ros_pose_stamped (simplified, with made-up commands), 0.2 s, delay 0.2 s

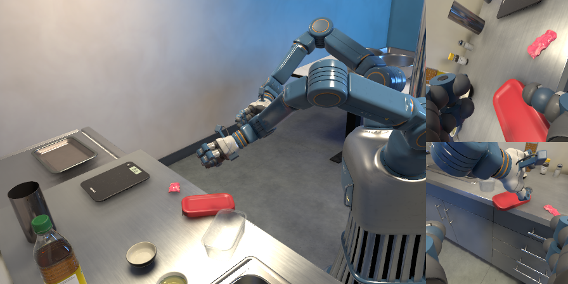R 498 -65 162, 30 92 -26, 95 -31 0, 110, tips 0 -67 116, 15 66 117, -15 66 117. L 664 146 132, 86 30 -41, -12 -66 -74, 51, tips 0 37 110, 15 -36 111, -15 -36 111. Camera 477 1164 751, 14 -87 -47, -99 -10 -10
right_pose: {position: {x: 0.4985, y: -0.0647, z: 0.1623}, orientation: {x: -0.643, y: -0.468, z: -0.490, w: 0.358}}
right_gripper: {position: 0.1104}
right_thumb: {thumb_x: 0.0000, thumb_y: -0.0673, thumb_z: 0.1160}
right_index: {index_x: 0.0153, index_y: 0.0656, index_z: 0.1174}
right_middle: {middle_x: -0.0151, middle_y: 0.0658, middle_z: 0.1173}
left_pose: {position: {x: 0.6642, y: 0.1459, z: 0.1318}, orientation: {x: -0.801, y: 0.251, z: -0.437, w: 0.324}}
left_gripper: {position: 0.0507}
left_thumb: {thumb_x: 0.0000, thumb_y: 0.0375, thumb_z: 0.1100}
left_index: {index_x: 0.0153, index_y: -0.0355, index_z: 0.1108}
left_middle: {middle_x: -0.0150, middle_y: -0.0362, middle_z: 0.1108}

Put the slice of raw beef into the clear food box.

right_pose: {position: {x: 0.4986, y: -0.0646, z: 0.1624}, orientation: {x: -0.643, y: -0.468, z: -0.489, w: 0.358}}
right_gripper: {position: 0.1101}
right_thumb: {thumb_x: 0.0000, thumb_y: -0.0672, thumb_z: 0.1161}
right_index: {index_x: 0.0153, index_y: 0.0655, index_z: 0.1175}
right_middle: {middle_x: -0.0150, middle_y: 0.0657, middle_z: 0.1172}
left_pose: {position: {x: 0.7128, y: 0.1305, z: 0.1173}, orientation: {x: -0.866, y: 0.172, z: -0.414, w: 0.223}}
left_gripper: {position: 0.0473}
left_thumb: {thumb_x: 0.0000, thumb_y: 0.0356, thumb_z: 0.1079}
left_index: {index_x: 0.0153, index_y: -0.0343, index_z: 0.1094}
left_middle: {middle_x: -0.0150, middle_y: -0.0338, middle_z: 0.1095}
